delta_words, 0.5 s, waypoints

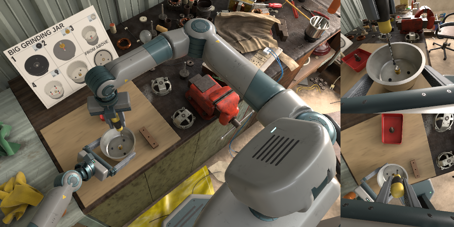R -192 868 431, 0 100 -1, 99 0 16, 32. L -202 1011 402, 52 50 69, 80 0 -61, 121. Base. Camera 1080, 0 88 48, 100 0 0

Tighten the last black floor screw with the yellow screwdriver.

R down 5 ccw 69 close 32 L right 0 tipaway 0 close 9 B500500500
